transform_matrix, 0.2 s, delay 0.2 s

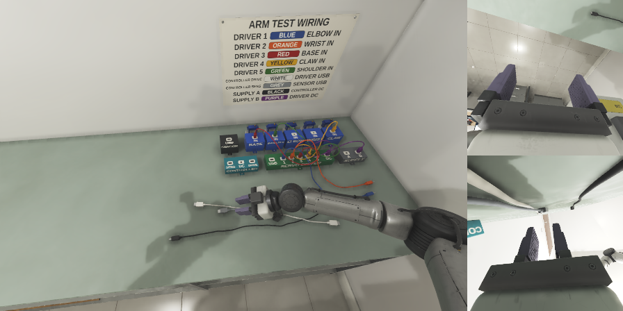R 475 -79 872, 18 86 -47, -98 20 0, 28. L 311 366 1218, 0 0 -100, 0 -100 0, 94. Base. Head -10 52. Camera 234 -13 1472, 61 -11 -79, -17 -98 0
right matrix: -0.094 -0.980 0.175 0.475 -0.461 0.199 0.865 -0.079 -0.882 0.000 -0.471 0.872; gripper: 0.028
left matrix: 1.000 0.001 -0.001 0.311 0.001 -1.000 0.000 0.366 -0.001 0.000 -1.000 1.218; gripper: 0.094
base: 0.000 0.000 0.000
head: -0.174 0.906

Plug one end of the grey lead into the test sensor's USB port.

right matrix: -0.061 -0.992 0.115 0.481 -0.467 0.130 0.875 -0.063 -0.882 0.000 -0.471 0.869
left matrix: 1.000 0.001 -0.001 0.310 0.001 -1.000 0.000 0.365 -0.001 0.000 -1.000 1.218
head: -0.173 0.906
